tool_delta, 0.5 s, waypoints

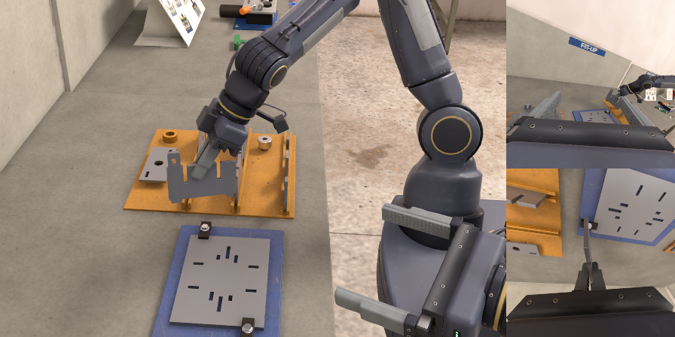R -88 582 905, -49 87 -11, 22 0 -98, 6. L 130 413 484, -84 7 54, 50 -26 82, 110. Base. Camera 736, 1 54 84, 100 -2 0

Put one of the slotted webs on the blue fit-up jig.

R505578501465500440494 L500500500500500500500 B500500500
